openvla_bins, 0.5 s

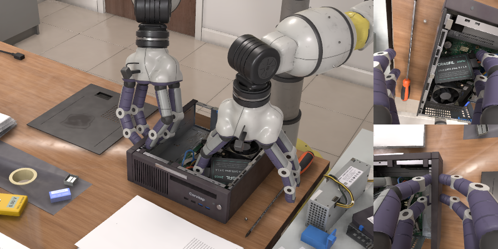R -93 37 1487, -3 98 20, -84 -13 52, 10, tips 29 -18 233, 29 18 232, -29 21 233, -29 -7 233. L 148 130 1417, 2 80 60, -94 -19 27, 202, tips 29 115 234, 29 -115 234, -29 -116 235, -29 116 235. Camera 930, 2 -84 -55

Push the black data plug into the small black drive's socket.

128 128 128 128 128 128 0 128 128 128 128 128 128 128 128 128 128 128 128 130 128 128 128 128 128 255 128 128 128 128 128 128 128 128 128 128 128 128
